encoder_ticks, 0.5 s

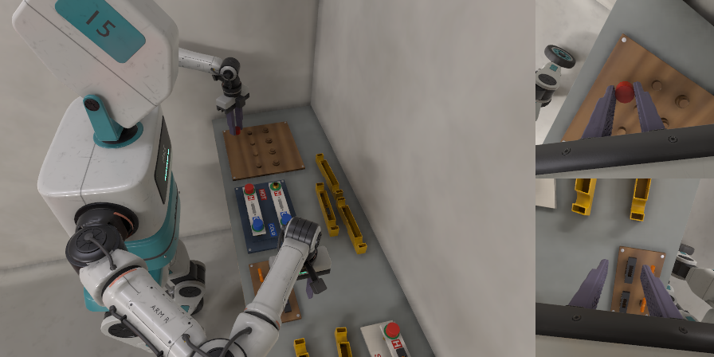R joints 89 50 -95 111 -92 85 -36, 428 -217 108, 0 0 -100, -99 -12 0, 53. L joints 104 100 -118 111 -98 78 -31, 306 507 57, 0 0 -100, 68 73 0, 30. Torso joints 383. Base. Camera 325 -643 991, 6 68 -73, 99 -10 -2
3061,2622,972,3307,997,3018,1634,53,3232,3190,711,3316,936,2937,1701,30,383,0,0,2048

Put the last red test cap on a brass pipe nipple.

3061,2622,971,3307,997,3017,1634,53,3209,3027,763,3404,971,2960,2514,0,384,0,0,2048
